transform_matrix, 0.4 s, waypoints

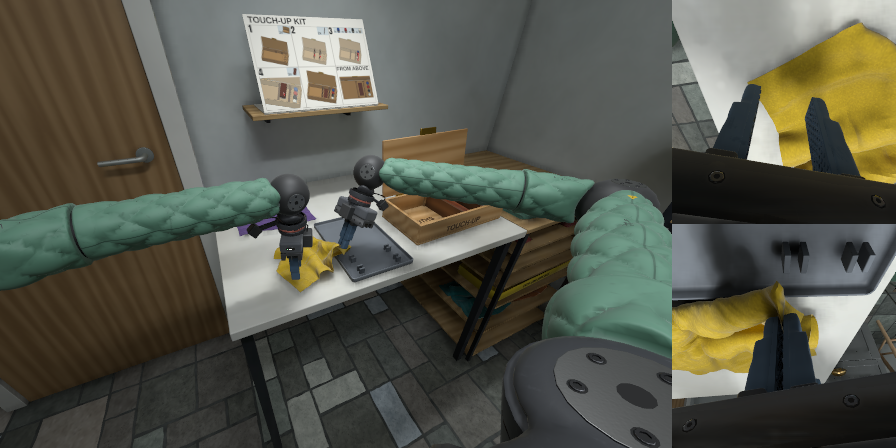R 622 -425 67, -3 43 -90, -100 -9 0, 2. L 617 -274 56, 1 0 -100, 84 -54 0, 37. Base. Head -35 32. Camera 135 -59 523, 69 -48 -54, -57 -82 0
right matrix: 0.078 -0.996 -0.035 0.622 -0.901 -0.086 0.425 -0.425 -0.427 -0.002 -0.904 0.067; gripper: 0.002
left matrix: 0.537 0.844 0.005 0.617 0.844 -0.537 -0.001 -0.274 0.002 0.005 -1.000 0.056; gripper: 0.037
base: 0.000 0.000 0.000
head: -0.611 0.560

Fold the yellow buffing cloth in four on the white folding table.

right matrix: 0.078 -0.996 -0.034 0.622 -0.901 -0.085 0.426 -0.426 -0.427 -0.003 -0.904 0.067; gripper: 0.000
left matrix: 0.537 0.844 0.007 0.614 0.844 -0.537 -0.004 -0.283 0.000 0.008 -1.000 0.041
base: 0.000 0.000 -0.001
head: -0.609 0.560
